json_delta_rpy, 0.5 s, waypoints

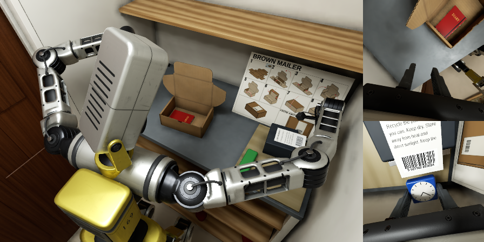R 496 -557 88, 2 -12 -99, 100 -1 3, 55. L 483 201 236, 17 0 -99, -87 -48 -15, 36. Base. Camera -193 -334 838, 60 32 -73, 41 -91 -5

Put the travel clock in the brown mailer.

{"right": {"position": {"x": -1.0, "y": 0.4, "z": 39.3}, "rotation": {"roll": -0.6, "pitch": -2.2, "yaw": 0.1}, "grip": 0.41}, "left": {"position": {"x": -0.1, "y": 0.2, "z": 0.2}, "rotation": {"roll": 0.0, "pitch": 0.0, "yaw": 0.3}}}
